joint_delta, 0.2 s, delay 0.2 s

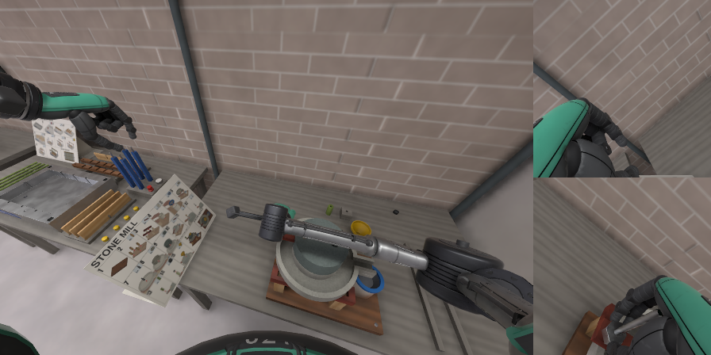R joints 44 28 -76 113 12 -97 89, 400 -26 283, 0 0 -100, 97 -26 0, 18, tips 14 29 124, 25 64 126, 6 62 125, -10 43 56, -22 42 51. L joints 17 60 16 118 78 -80 -1, 448 330 579, 23 -11 -97, -88 41 -26, 13, tips 15 -27 124, 15 -68 125, 7 -43 74, -10 -40 66, -22 -39 59. Torso joints 445. Base. Head 0 42. Camera 84 0 791, 74 0 -67, 0 -100 0

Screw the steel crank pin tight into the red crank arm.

R500496501498498492506485t506525491i496482493m500492496r500500500l501499501 L499500501500500500500501t500500500i500500500m500500500r500500500l500500499 B500500500 E501500
